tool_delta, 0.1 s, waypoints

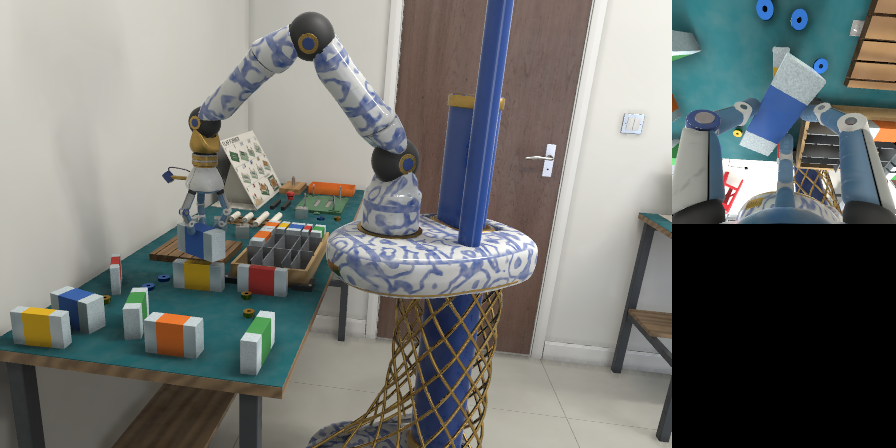R -304 378 1214, -2 100 -2, 57 3 82, 47, tips 0 -39 147, 22 16 145, -23 16 145. Base. Camera 1342, 1 28 96, 100 -5 0

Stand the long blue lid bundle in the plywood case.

R485596497499501550486t500511497i495493498m504494499 B500500500
